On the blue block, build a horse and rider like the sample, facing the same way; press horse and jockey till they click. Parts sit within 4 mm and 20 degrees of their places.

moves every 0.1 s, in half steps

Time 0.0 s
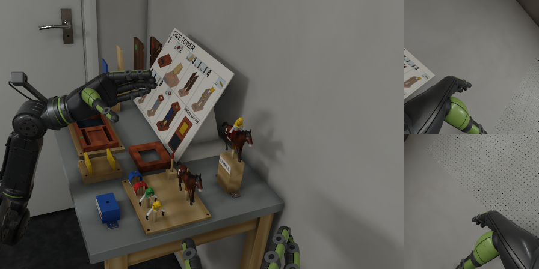C530 R519587335508486599594467488096t515488623i521606624m504606625r487607622l472604602e500662244 L475583422584486447456541420096t515512623i521394624m504394625r487393622l472396602e401674423

R501498498 L501498498
Lm500502500
Li498500500m500519499r500511501l500502501
R499500497 Li496500500m500544485r500542494l502524507
Li495500500m502555462r502563467l506554496
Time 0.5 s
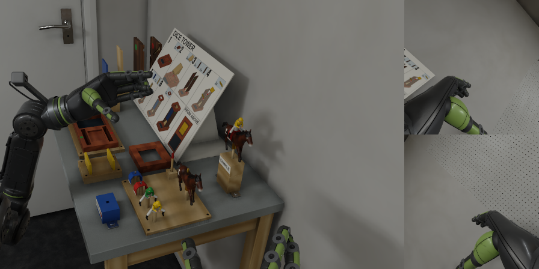C530 R519587335508487599593467488096t515488623i521606624m504606625r487607622l472604602e500662244 L475583422584486447456541420086t515512623i518395624m504428617r487423620l473411608e401674423

Lm502541456r503551448l507561468
Li498500500m502517469r502523457l505538455
Ll501511465
Lm500501494l500500486
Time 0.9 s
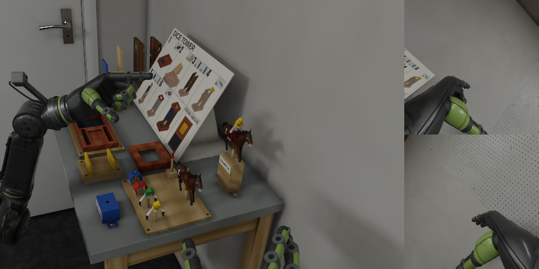C530 R519587335508487599593467488096t515488623i521606624m504606625r487607622l472604602e500662244 L475583422584486447456541420072t515512623i516395624m506456578r490461571l478462564e401674423

Lt500499500i500501500m500500496r500499495l500499494
L500502500501500503500t500488501i500511501
L501506506t500486501i500512501
L503514514502500508500t500487499i500515495
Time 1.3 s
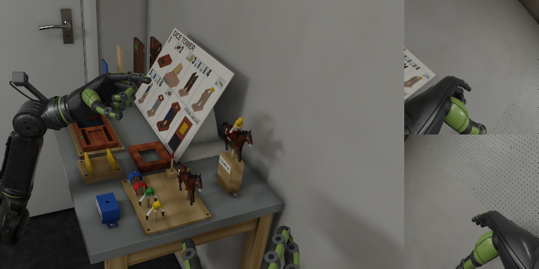C530 R519587335508487599593467488096t515488623i521606624m504606625r487607622l472604602e500662244 L475585423584488447456540420054t515500624i516406625m506456575r490460566l478461560e401674422

L506524523501500516500t500489493i500514488
L508534535502500518500t500487485i500513483
L510544546503500524500t501489485i501510488
L511552551502500528500t501489489i501510494
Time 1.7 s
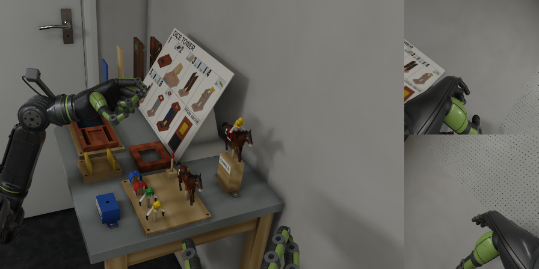C530 R519587335508487599593467488096t515488623i521606624m504606625r487607622l472604602e500662244 L476592431585500447450535421032t516486611i516423609m506456575r490460566l478461560e398673422

L511554554502502528500t501487495i501510499
L511554554502502528500i501504500
L511554554503500531500t501492498i501505498m500500498r500500498l501500498
L511552554503500531500t500501500i500505500m500500499r501500500l501500499
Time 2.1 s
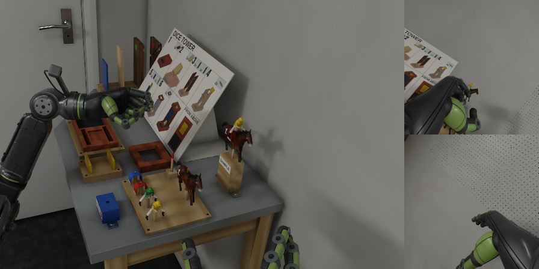C530 R519587335508487599593467488096t515488623i521606624m504606625r487607622l472604602e500662244 L479607445581522446442523422013t517472606i517432607m506456574r490460565l479461559e394669425

L511552554504500529500t500497500r500500501
L513554552504500529500t500500501i500503501m500500501r500500501l500500501
L514554553503500531500t500498500
L513554555504498529500t501499499i501503499
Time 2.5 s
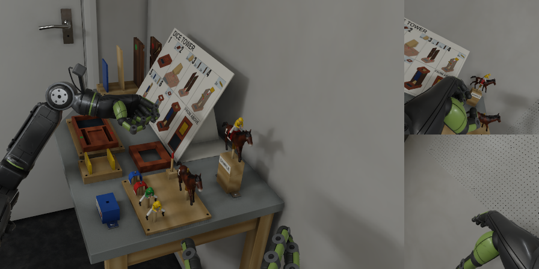C530 R519587335508487599593467488096t515488623i521606624m504606625r487607622l472604602e500662244 L481620457574541446437511423011t517472606i518436608m506456574r490460566l479461560e393662429

L511554554504498529500t501489495i502512494m500500498r500500497l500500498
L513554552502500528500t500499500i500501500m500500501r500500499l501500500
L515554552502500528500t501495499i501504499m500500499r500500499l500500499
L520556538504500527500t500504503i499494503m500500501r500500501l500500501
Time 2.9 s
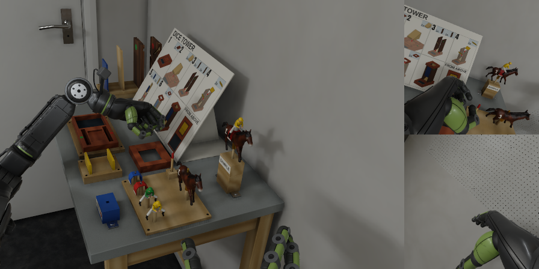C530 R519587335508487599593467488096t515488623i521606624m504606625r487607622l472604602e500662244 L484632468564555447436501423004t518467605i519441606m506457574r490460565l479461559e393655434

L528554519502500521500r500500501e501476513
L532548500501500513500e498488506
L530538484e498500499
L524526480502498501500
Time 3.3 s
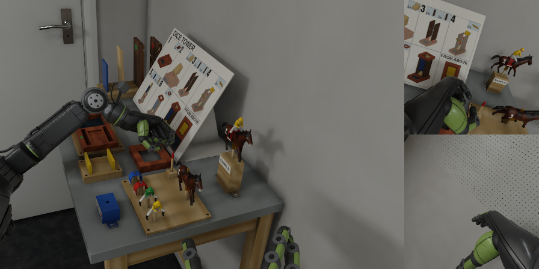C530 R519587335508487599593467488096t515488623i521606624m504606625r487607622l472604602e500662244 L490645469558563447436494423008t518469607i518437608m506457574r490460566l479461560e394652436

L516514484
L508506491
hold
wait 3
L499496497
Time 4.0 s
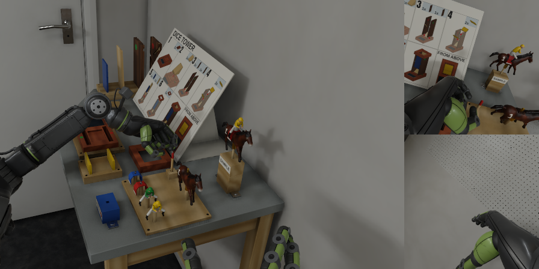C530 R519587335508487599593467488096t515488623i521606624m504606625r487607622l472604602e500662244 L492646467558563448437495423008t518469607i518437608m506457574r490460566l479461560e393653435

L499494497
hold
hold
L501498496
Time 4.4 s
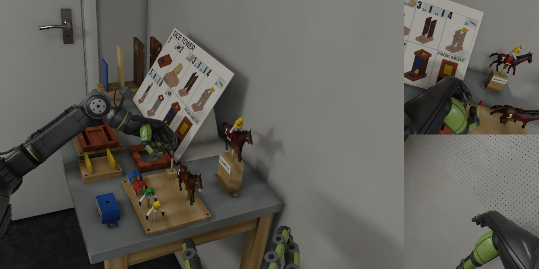C530 R519587335508487599593467488096t515488623i521606624m504606625r487607622l472604602e500662244 L492646467558563448437495423008t518469607i518437608m506457574r490460566l479461560e393653435

L505502493
L508508488
L514516483
L519524479
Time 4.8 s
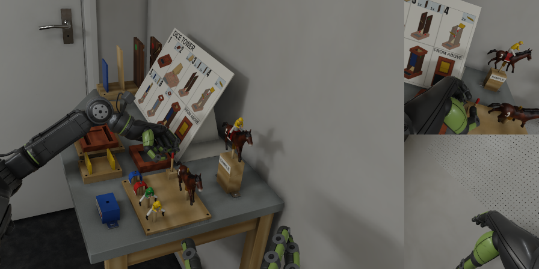C530 R519587335508487599593467488096t515488623i521606624m504606625r487607622l472604602e500662244 L494648465558563448437495423008t518469607i518437608m506457574r490460566l479461560e393653435

L517520482
L512512486
hold
hold
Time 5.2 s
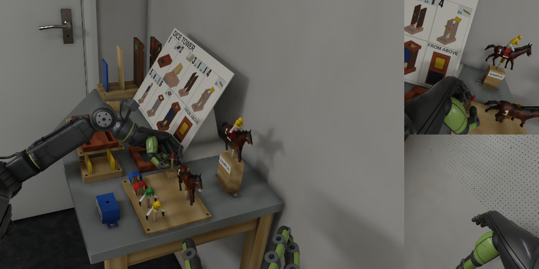C530 R519587335508487599593467488096t515488623i521606624m504606625r487607622l472604602e500662244 L496652462558563448437495423008t518469607i518437608m506457574r490460566l479461560e393655434

hold
Lt500495500i500505500
L501498498
Li501505500
Li501505500
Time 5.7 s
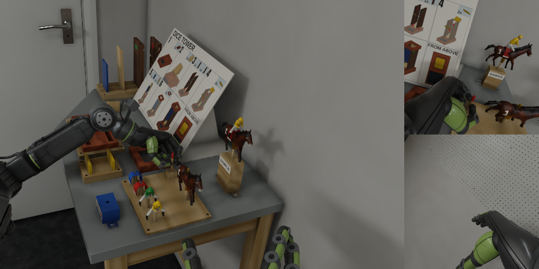C530 R519587335508487599593467488096t515488623i521606624m504606625r487607622l472604602e500662244 L496652462558563448437495423001t518465607i519442608m506457574r490460566l479461560e393655434

Lt500499500i501505500
Lt500502500i500505500
Lt500504500i500505500
Lt500499499i500501499m500500499r500500499l500500499
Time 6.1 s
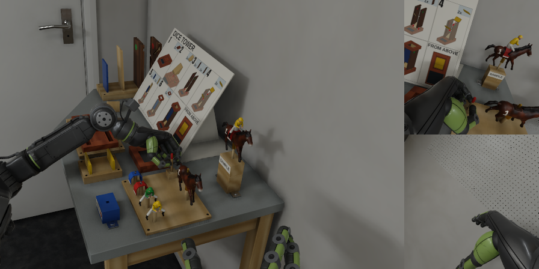C530 R519587335508487599593467488096t515488623i521606624m504606625r487607622l472604602e500662244 L496652462558563448437495423000t518467607i519447608m506457574r490460566l479461560e393655434

Lt500498499m500500498r500500498l500500498
Lt500496499i500501499m500500497r500500497
Lt500498499m500500497l501499498
Lr500499498l501499498
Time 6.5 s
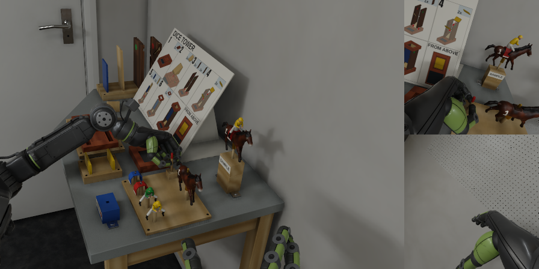C530 R519587335508487599593467488096t515488623i521606624m504606625r487607622l472604602e500662244 L496652462558563448437495423000t517465606i519447608m506457571r490460563l479460557e393655434

Lt500498499i500502499
L499492497m500500499
L499482497r500500499
L498466496
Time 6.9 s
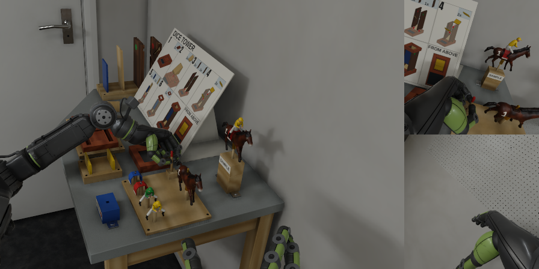C530 R519587335508487599593467488096t515488623i521606624m504606625r487607622l472604602e500662244 L496649462558563448437495423000t517465606i519447608m506456570r490459562l479460556e393654434

L496448492
L483440479500502500500
L465446459499508502500
L448464442499512502500
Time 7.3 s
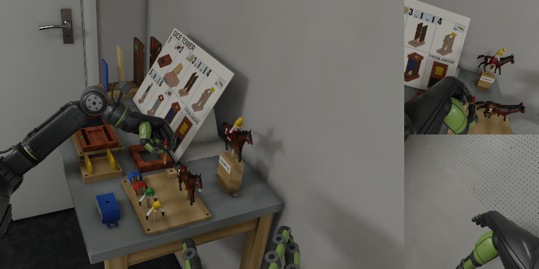C530 R519587335508487599593467488096t515488623i521606624m504606625r487607622l472604602e500662244 L491638456556563446434494425000t517465606i519447608m506456569r490459562l479460556e394652436

L438484431501514503500
L434496423501516503500e468532469
L432500422499518502500e469534464
L434502423499520502500e472532464
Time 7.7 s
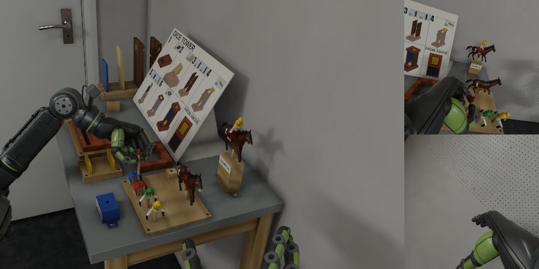C530 R519587335508487599593467488096t515488623i521606624m504606625r487607622l472604602e500662244 L476637440548564440426494433000t517465606i519447608m506456569r490459562l479460556e387659429

L434502423498520503500
L438510431498516503500
L451522444499512502500
L467530460
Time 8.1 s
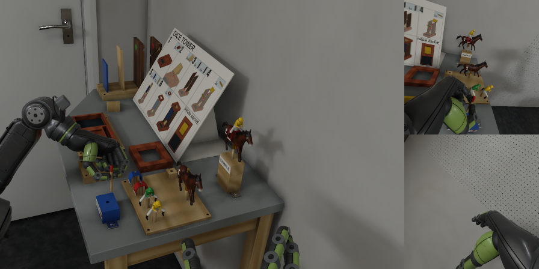C530 R519587335508487599593467488096t515488623i521606624m504606625r487607622l472604602e500662244 L464640427542564435420492440000t517465606i519447608m506456569r490459562l479460556e382666420

L483526479500504500500
L494516491
hold
L501502498
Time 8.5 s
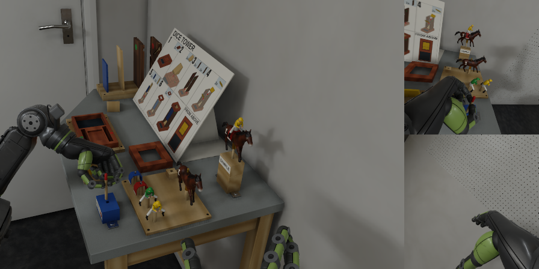C530 R519587335508487599593467488096t515488623i521606624m504606625r487607622l472604602e500662244 L461644425541564435419492442000t517465606i519447608m506456569r490459562l479460556e380670415

hold
L501498498
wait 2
L504500498
L504502498
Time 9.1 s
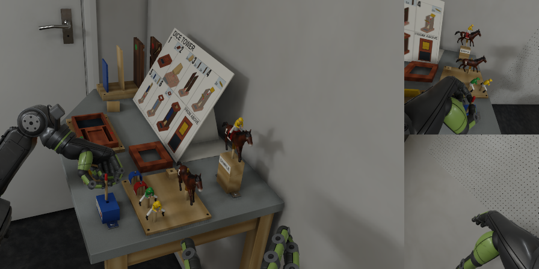C530 R519587335508487599593467488096t515488623i521606624m504606625r487607622l472604602e500662244 L461644425541564435419492442000t517465606i519447608m506456569r490459562l479460556e380670415

L503504499
L501504498
L501504498
hold
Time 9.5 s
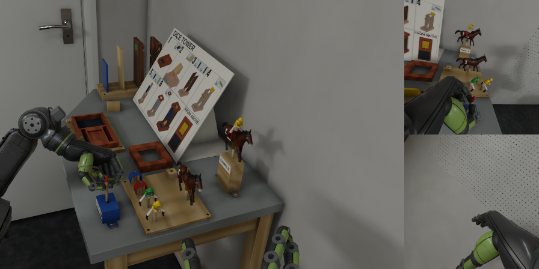C530 R519587335508487599593467488096t515488623i521606624m504606625r487607622l472604602e500662244 L462645425541564435419492442000t517465606i519447608m506456569r490459562l479460556e380670414

L501500498
hold
hold
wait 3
L504500498
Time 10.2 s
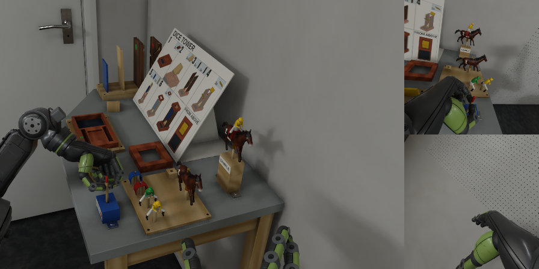C530 R519587335508487599593467488096t515488623i521606624m504606625r487607622l472604602e500662244 L462646425541564435419492442000t517465606i519447608m506456569r490459562l479460556e380670414

hold
L501498498
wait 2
L499500497
L499502497
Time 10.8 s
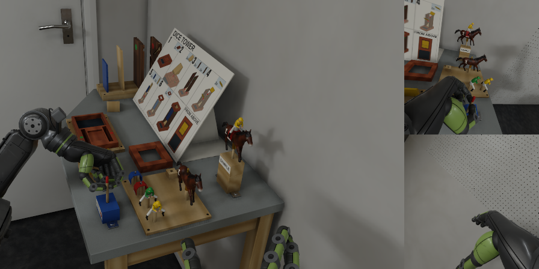C530 R519587335508487599593467488096t515488623i521606624m504606625r487607622l472604602e500662244 L462646425541564435419492442000t517465606i519447608m506456569r490459562l479460556e380671414

L499502497
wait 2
Lt501499500
Lt501502504i499497505
Lt501513514i496480516m500500501r500500501
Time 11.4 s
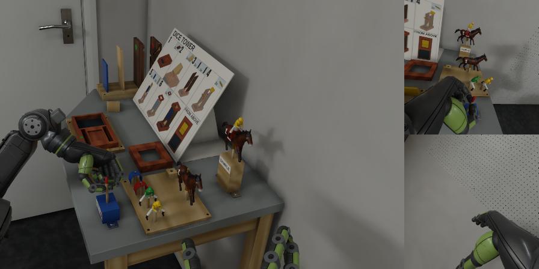C530 R519587335508487599593467488096t515488623i521606624m504606625r487607622l472604602e500662244 L462646425541564435419492442000t518465607i519446609m506456569r490459562l479460556e380671414

Lt499531518i495460517m500500502r500500502l500500501
Lt498541512i496457509m500501503l500500502
Lt498532504i501469500m500500504r500500502l500501503
Lt498517499r500500502
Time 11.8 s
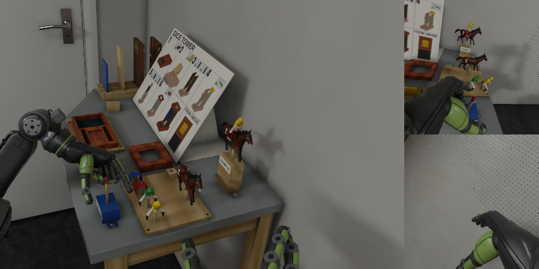C530 R519587335508487599593467488096t515488623i521606624m504606625r487607622l472604602e500662244 L462646425541564435419492442062t517506625i514399625m506457573r490459564l479460558e380671413

Lt499507499
Lr500500502l500500501
L500498500t499494501i499505501
L497492505t499485501i499511501
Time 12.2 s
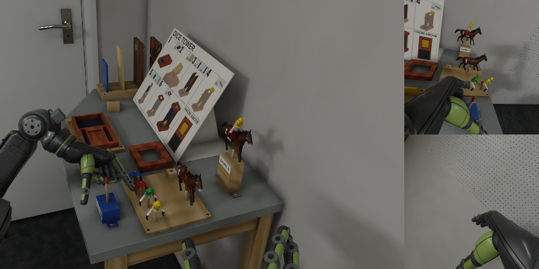C530 R519587335508487599593467488096t515488623i521606624m504606625r487607622l472604602e500662244 L461646425541564435419492442070t515511623i516396624m506457574r490459566l479461560e380671413

L493486510t500486501i500513501
L485476521i500513500
L483466532i500512500
L498460538503502502500t500497498i500512500
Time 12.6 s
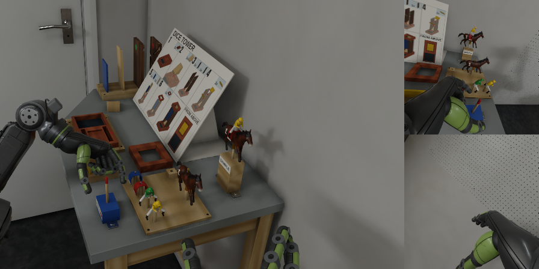C530 R519587335508487599593467488096t515488623i521606624m504606625r487607622l472604602e500662244 L459641430541564435419492442046t515496625i515414625m506457574r490459566l479461560e380668417

L519460540509506504500t500489500i500512500
L551468535515508506500t500488500i500511500
L580476528519508508500t500488500i500505500
L590478525520510506500t500491500i500503500
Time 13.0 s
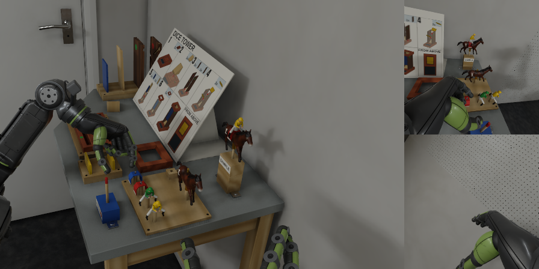C530 R519587335508487599593467488096t515488623i521606624m504606625r487607622l472604602e500662244 L469635438534572439416494446028t515485624i515427625m506457574r490459566l479461560e386656430

L591478523520510506500t500499500i500504500m500500499r500500499l500500499
L590480525522508508500t500499500i500502500m499500500r499500500l501500500
L590480525522510508500t500498500i500503500m499500500
L589482522520510506500t500496499i500503499m500500498r500500498l500500499
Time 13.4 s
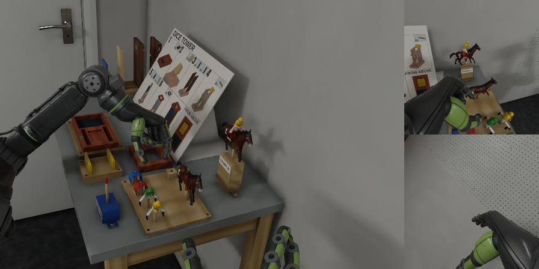C530 R519587335508487599593467488096t515488623i521606624m504606625r487607622l472604602e500662244 L488631444525582449412497453023t515481624i515429625m506457574r490459566l479461559e397639442

L585488517521508505500t500498500i500501500m501500500r500501500l499500500
L567508505515506503500t500499500i500498500l500500501
L546526493509504501500m500500502r500500501l500500501
L525528488l501500500
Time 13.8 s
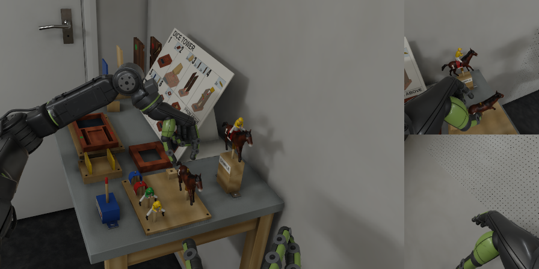C530 R519587335508487599594467488096t515488623i521606624m504606625r487607622l472604602e500662244 L503633446519588457410499457021t515479624i515429625m507457574r490460566l478461560e405627446

L508518488503500499500
L500510493
hold
L499498497
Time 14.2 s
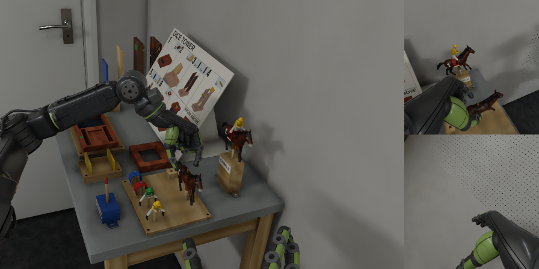C530 R519587335508487599593467488096t515488623i521606624m504606625r487607622l472604602e500662244 L504636445519589458410499457021t515479624i515428625m506457574r490460566l479461560e404627446

hold
L499498497
L502502494
L504510491
L506520487e496496499
L506526485
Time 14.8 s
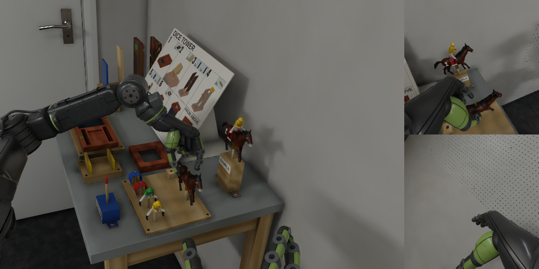C530 R519587335508487599593467488096t515488623i521606624m504606625r487607622l472604602e500662244 L505639443519589458410499457021t515479624i515428625m506457574r490460566l479461560e404627446

L505520486
L504512491
L502506494
hold
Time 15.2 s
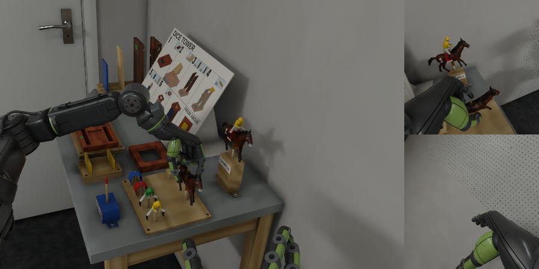C530 R519587335508487599593467488096t515488623i521606624m504606625r487607622l472604602e500662244 L506643441519589458410499457021t515479624i515428625m506457574r490460566l479461560e403628445

R499498497
Lt500495500i500504500
hold
Lt500495500i500504500
